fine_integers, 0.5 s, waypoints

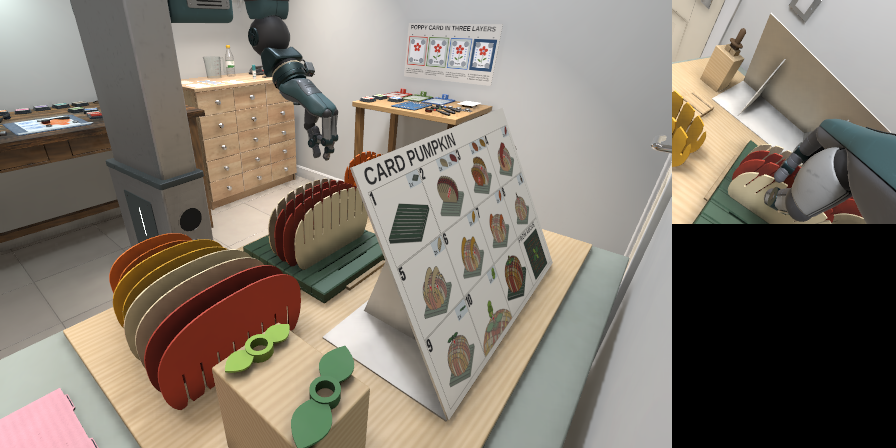R 1 -479 1020, -1 -7 -100, -16 -98 7, 3, tips 15 34 124, 16 60 125, 7 44 74. Base. Camera -551 -934 1246, 70 53 -47, 61 -79 1
64,-47939,102034,30593,-2444,-9,258,1479,3407,12422,1582,5973,12492,671,4357,7384,0,0,0

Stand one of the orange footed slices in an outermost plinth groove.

68,-47933,102039,30591,-2448,-31,256,1494,3353,12423,1577,6000,12494,670,4351,7388,13262,33,61
